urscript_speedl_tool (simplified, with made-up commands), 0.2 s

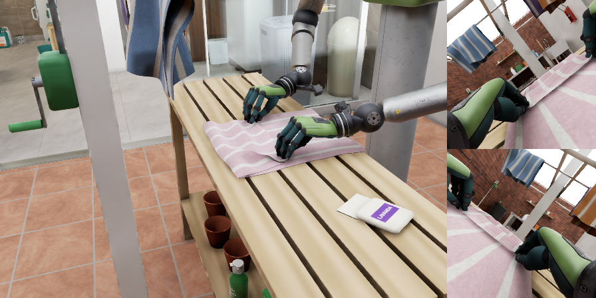R 64 481 1122, -53 74 -41, -59 -67 -44, 0, tips 16 43 124, 20 53 126, 3 47 125, -13 47 122, -28 49 110. L 123 481 921, -66 75 -7, 74 67 9, 0, tips 13 -43 123, 24 -49 125, 4 -52 126, -13 -47 122, -28 -49 110. Camera 1217, -2 45 89, 100 5 0

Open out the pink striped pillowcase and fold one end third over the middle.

right: speedl(in_tool([0.014, -0.016, -0.031, 0.00, 0.00, 0.00]), a=5)
right: rq_move(255)
right: set_thumb([0.000, 0.000, 0.000])
right: set_index([0.000, 0.000, 0.000])
right: set_middle([0.000, 0.000, 0.000])
right: set_ring([0.000, 0.000, 0.000])
right: set_little([0.000, 0.000, 0.000])
left: speedl(in_tool([0.010, 0.031, -0.039, 0.00, 0.00, 0.00]), a=5)
left: rq_move(255)
left: set_thumb([0.000, 0.000, 0.000])
left: set_index([0.000, 0.000, 0.000])
left: set_middle([0.000, 0.000, 0.000])
left: set_ring([0.000, 0.000, 0.000])
left: set_little([0.000, 0.000, 0.000])
